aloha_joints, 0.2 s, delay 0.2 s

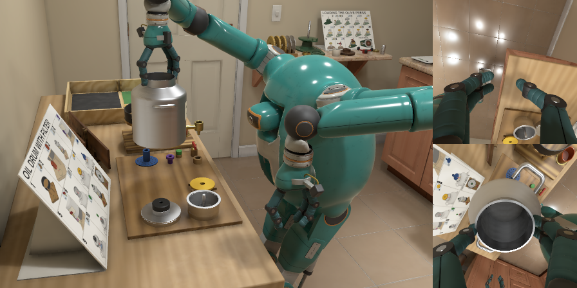R joints 125 33 -69 61 110 -110 -153, 482 -6 345, 0 0 -100, -82 -57 0, 87, tips 0 -53 145, 12 51 147, -12 51 147. L joints 89 126 -81 127 -72 80 27, 268 464 140, 0 0 -100, 99 12 0, 37, tips 0 28 146, 12 -27 147, -12 -27 147. Torso joints 473. Base. Camera 660 1165 683, -27 -87 -42, -96 28 4
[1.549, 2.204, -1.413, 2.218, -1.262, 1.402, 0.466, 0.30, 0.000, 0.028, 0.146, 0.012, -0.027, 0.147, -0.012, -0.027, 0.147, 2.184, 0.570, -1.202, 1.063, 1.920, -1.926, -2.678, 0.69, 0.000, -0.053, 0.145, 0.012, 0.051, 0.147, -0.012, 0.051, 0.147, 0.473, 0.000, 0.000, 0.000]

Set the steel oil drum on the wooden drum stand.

[1.549, 2.203, -1.412, 2.221, -1.263, 1.402, 0.470, 0.30, 0.000, 0.028, 0.146, 0.012, -0.026, 0.147, -0.012, -0.026, 0.147, 2.185, 0.573, -1.200, 1.062, 1.922, -1.929, -2.680, 0.57, 0.000, -0.003, 0.132, 0.012, 0.010, 0.140, -0.012, 0.010, 0.140, 0.473, 0.000, -0.015, 0.000]
